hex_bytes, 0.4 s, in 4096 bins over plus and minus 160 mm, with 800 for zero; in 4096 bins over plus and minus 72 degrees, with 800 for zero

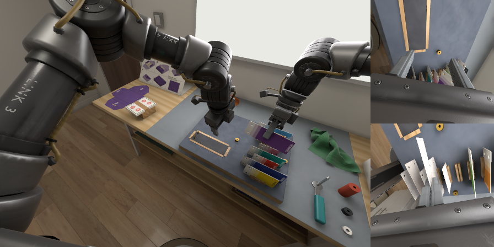R 314 404 361, -21 96 -19, 62 29 73, 1. L 144 388 396, 28 92 26, 64 -38 67, 72. Base. Camera 1351, 0 69 72, 100 0 0

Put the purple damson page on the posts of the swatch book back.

96853988FA4E86F903FF358C7F476363A7B08BC586800800800
